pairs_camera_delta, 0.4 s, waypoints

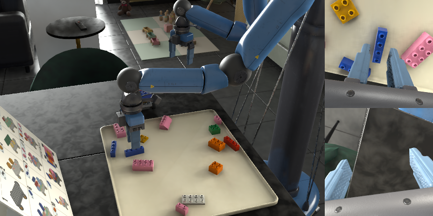R 82 -223 1668, 0 84 54, 70 38 -60, 94. L -92 108 1211, 1 84 54, 37 49 -79, 30. Base. Camera 1542, -1 -85 -53

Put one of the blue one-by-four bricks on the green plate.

R: position x=+0 y=+0 z=+0 | L: position x=+0 y=+22 z=+14 rotation rx=-0.1 ry=-0.1 rz=+0.1 grip=-30 | base forward=+0 left=+0 turn_left=+0.0
